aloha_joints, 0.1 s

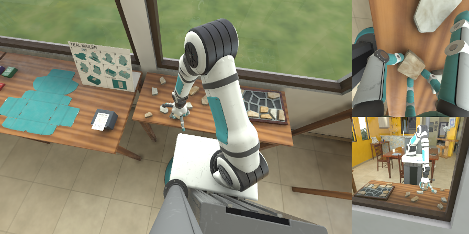R joints -37 45 123 0 13 85, 384 243 24, 0 0 -100, 66 -75 0, 55, tips 0 -37 147, 113 -37 129, 20 28 147, -21 28 147, -113 -37 129. Torso joints 753. Base. Camera -1 199 894, 38 7 -92, 17 -98 0
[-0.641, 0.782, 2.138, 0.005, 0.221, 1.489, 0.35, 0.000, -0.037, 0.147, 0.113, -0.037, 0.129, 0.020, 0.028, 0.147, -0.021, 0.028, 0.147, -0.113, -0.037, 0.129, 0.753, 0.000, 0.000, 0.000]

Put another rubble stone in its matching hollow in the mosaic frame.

[-0.642, 0.782, 2.138, 0.006, 0.221, 1.489, 0.23, 0.000, -0.017, 0.139, 0.106, -0.034, 0.135, 0.010, 0.015, 0.140, -0.011, 0.015, 0.140, -0.106, -0.035, 0.135, 0.753, 0.000, 0.000, 0.001]
